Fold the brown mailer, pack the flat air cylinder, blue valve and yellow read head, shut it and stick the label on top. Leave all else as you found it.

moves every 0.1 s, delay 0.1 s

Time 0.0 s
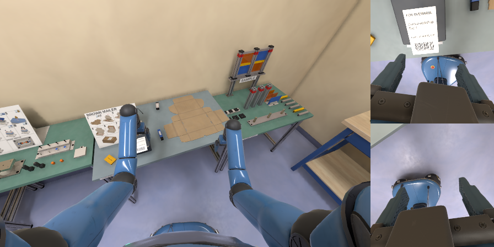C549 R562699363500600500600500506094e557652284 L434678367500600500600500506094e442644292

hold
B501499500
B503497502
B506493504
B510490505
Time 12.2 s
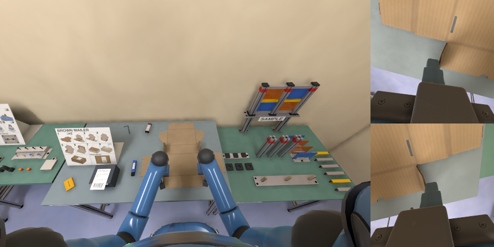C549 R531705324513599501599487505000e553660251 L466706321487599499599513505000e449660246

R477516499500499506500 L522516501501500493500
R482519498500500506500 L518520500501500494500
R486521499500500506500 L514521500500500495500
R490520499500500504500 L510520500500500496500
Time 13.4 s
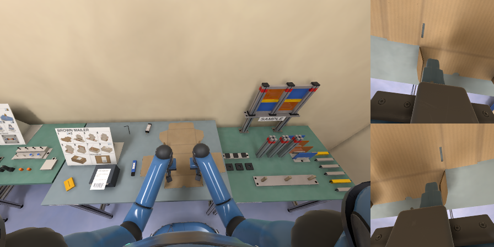C549 R519703333500600500600500505000e549659260 L477703330500600500600499506000e452659256

R525506531500500501540 L472507527500500499540
R534511518500500501540 L464511515500500499540
R542513510501500502540 L458513507501500499540
R545515508501500502540 L455514504501500498540
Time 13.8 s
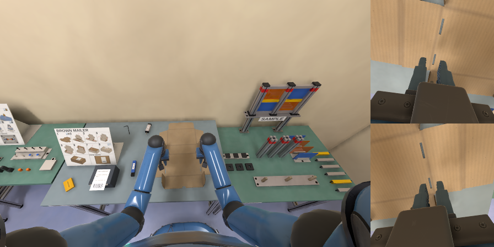C550 R530706346498600499600502505025e549657268 L465706342502600499600498506030e451657263

R544516509501500502540 L455516504501500498535
R543516510500500501527 L456516506501500498500
R541515510500500501500 L458515506500500499500
R525509506 L474509504
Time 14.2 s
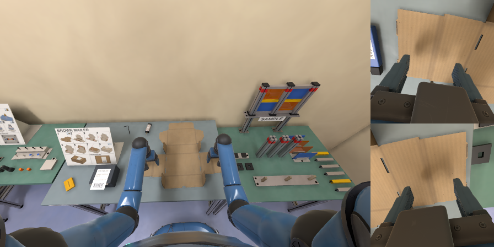C549 R550713351495600500600505506081e554657271 L445713345506600501600494506080e446657265

R508503501
hold
hold
hold
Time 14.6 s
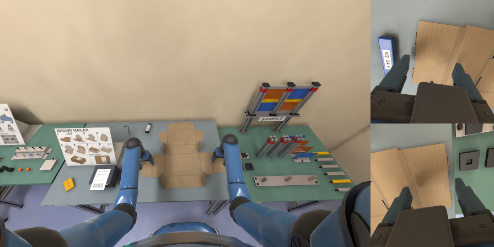C549 R556716352494600500600506506081e556656272 L438716345506600500600494506080e444656266

hold
R500500501 L500501501
hold
hold
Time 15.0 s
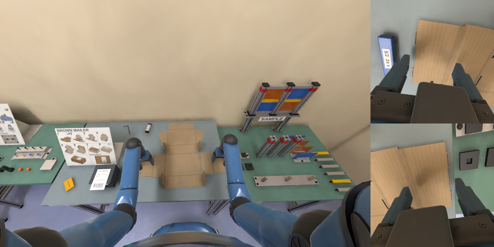C549 R556716352494600500600506506081e556656272 L438716346506600500600494506080e444656266

hold
R498510499 L501510499
R496518499 L503518500
R495513499 L505513500
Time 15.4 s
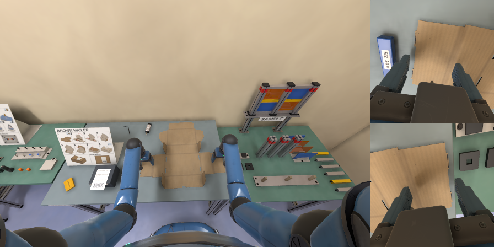C549 R556718352494600500600506506081e556656272 L438718346506600500600494506080e444656266

R494504500 L506504501
R495499500 L505499500
R497496500 L503496499
R497488500 L504489500
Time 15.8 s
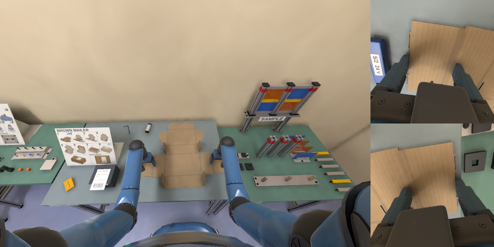C549 R554721352495600500600505506082e555656272 L440721346505600500600495506081e445656266

R495481499 L506482500
R490476499 L510476500
R485475499 L515474500
R480478499 L520478501
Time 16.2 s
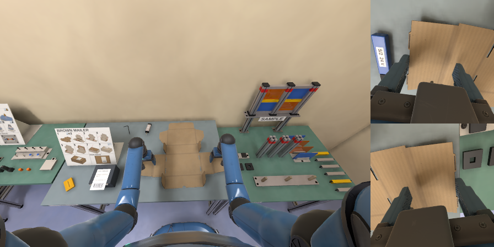C549 R553713352495600500600505505082e555656272 L442713346505600500600495506081e445656266

R476484499 L524484501
R472492498 L528492501
R469500498 L531500501
R468508498 L532507501
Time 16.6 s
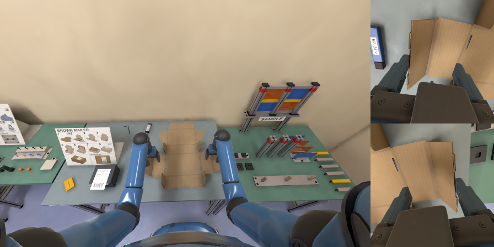C549 R544705352497600501600503505082e553656273 L450705347503600501600497506081e447656268

R470515499 L531514501499501496500
R473522499 L528522501
R477528499 L523528501
R484534500 L517534501
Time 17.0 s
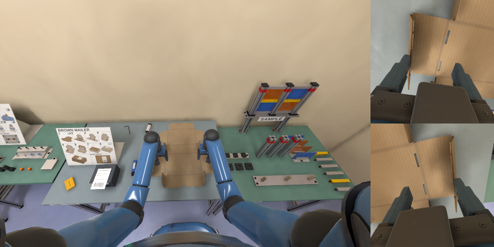C549 R531705353497600501600502505079e549656276 L463705349503600501600497505078e451655271

R491537500 L510538500
R493531502 L506533502
R495514501 L503515502
R502494498 L497493498
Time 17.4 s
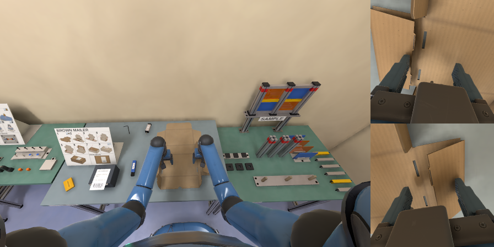C550 R525716350496600499600504505081e548656272 L469717347505600500600495505080e452655268

R511476498 L489475497
R523473501 L478473497
R534481503500500500494 L467481499500500500494
R541497503500500497500 L458497500500500503500
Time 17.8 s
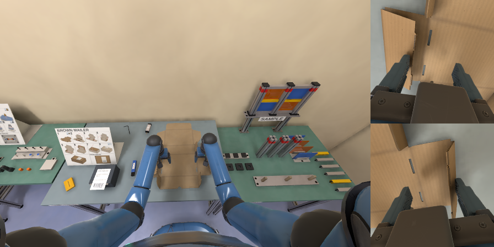C549 R530710351494600500600506506081e550656273 L464710347506600501600494505080e451656268

R542509503500500494500 L457509499499500506500
R527509501 L473509498499500505500
R509503500500500498500 L491503498
L499500499
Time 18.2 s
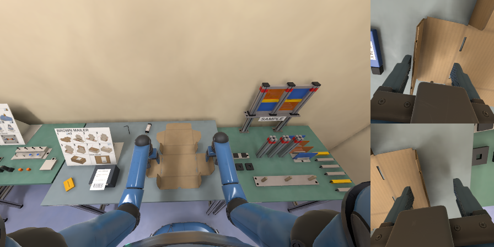C549 R546711351499600500600501506075e553656271 L448711346501600500600499505074e447656266

hold
R500500500
R500500500
hold
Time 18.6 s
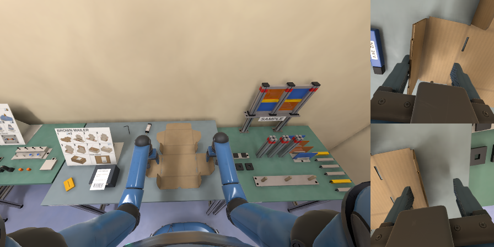C549 R547711352500600500600500506075e553656272 L448711346500600500600500505074e447656266

hold
hold
R494506498500500500460 L494506499500500500460
R489513496500501500460 L488513498500500500460
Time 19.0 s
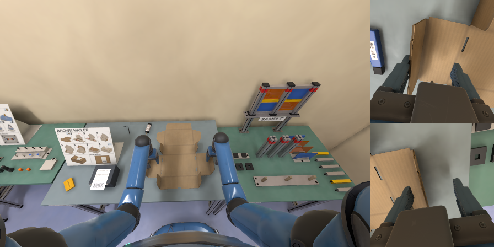C549 R546711351500600500600500506075e553656272 L447711346500600500600500505074e447656266

R486515496500501500460 L486515498500501500460
R487513496 L487513499
R492508497 L493508499500500500460
R498502499500500500468 L498502499501500500473
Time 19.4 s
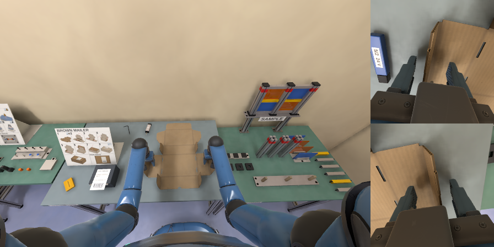C549 R541717349500600500600500505055e552657270 L442717345500600500600500504050e446656266

hold
R501500500500500500466 L500500500500500501470
hold
hold
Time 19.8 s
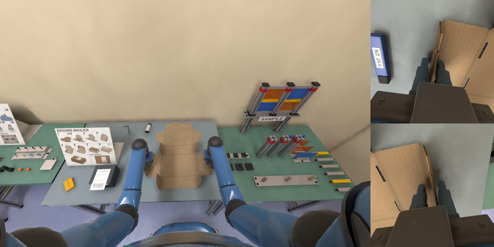C549 R541718350500600500600500505017e551657270 L442718345500600500600500504009e446657265

hold
R499498500500500499500 L501498500
R497492500500500494500 L503492500500500506500
R494484500501500488500 L506484500500500513500
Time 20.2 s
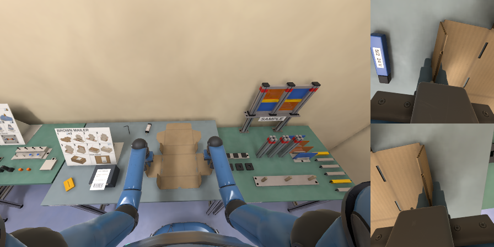C549 R541717349502600500600498504007e551657270 L442717345498600500600502505006e446656265

R490479499501500485500 L510479501500500515500
R486476499500500485500 L514477501499500514500
R482477499500500486500 L518477501499500514500
R481480500501500487540 L520480501499500513540
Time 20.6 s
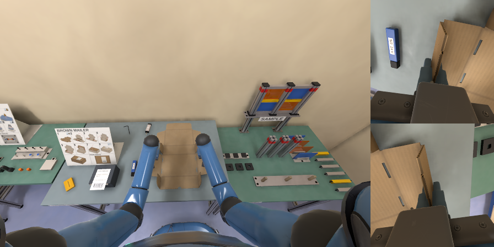C549 R537708349527596501596473504007e547656273 L446708346473596499596527504006e450656267

R486489500500500493540 L514489501500500507540
R494497500500500499540 L506497500500500501540
R498500500500500501540 L502500500500500499540
R499500500500500501528 L501500500500500499539
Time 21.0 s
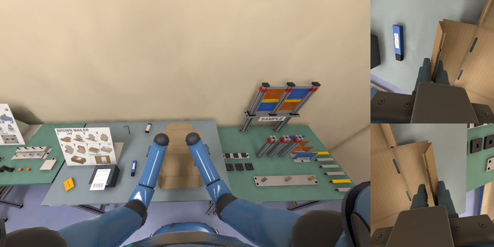C549 R532704349537593502593463504029e542655275 L450703346463593498593537504017e454655269

hold
hold
hold
R500497500500499501500 L500497500500502499500
